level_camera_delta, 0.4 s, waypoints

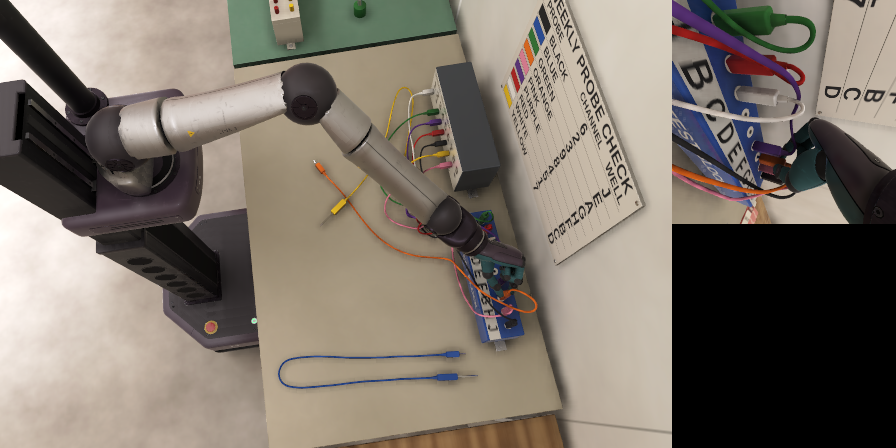R 303 1058 212, 19 63 -75, 97 -1 24, 1, tips 15 35 124, 16 57 126, 7 45 62, -10 43 56, -22 42 51. Base. Camera 1168, -5 94 33, 100 5 0

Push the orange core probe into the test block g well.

R497517500500500501499t505537481i508463478m500500500r500499500l500500500 B500500500
